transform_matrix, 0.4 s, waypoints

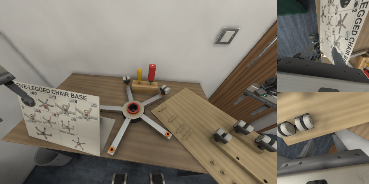R 401 -560 122, -4 6 -100, 85 52 0, 64. L 274 362 306, -1 -1 -100, 91 -40 -1, 62. Base. Head 0 46. Camera 124 0 529, 69 0 -72, 0 -100 0
right matrix: -0.519 0.854 -0.035 0.401 0.852 0.520 0.057 -0.560 0.067 0.000 -0.998 0.122; gripper: 0.064
left matrix: 0.404 0.915 -0.013 0.274 0.915 -0.404 -0.010 0.362 -0.015 -0.008 -1.000 0.306; gripper: 0.062
base: 0.000 0.000 0.000
head: 0.001 0.804

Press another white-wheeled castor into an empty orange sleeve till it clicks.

right matrix: -0.518 0.855 -0.032 0.399 0.853 0.519 0.046 -0.560 0.056 -0.003 -0.998 0.124
left matrix: 0.404 0.915 -0.009 0.271 0.915 -0.404 -0.010 0.362 -0.013 -0.004 -1.000 0.307
base: -0.085 -0.002 0.054
